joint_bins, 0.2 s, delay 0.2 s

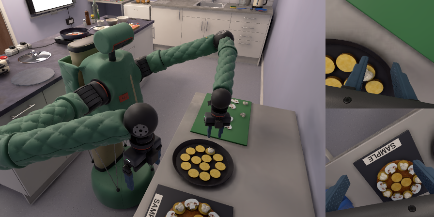R joints 136 71 -113 108 -70 105 -139, 643 -491 224, 0 0 -100, 8 100 0, 110. L joints 116 24 -108 104 111 -78 16, 714 -36 67, 1 0 -100, 85 53 1, 40. Torso joints 485. Camera 920 -825 775, -44 69 -58, 84 54 1

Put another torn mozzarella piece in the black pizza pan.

128 128 128 128 128 128 128 255 130 144 126 139 126 125 122 93 128
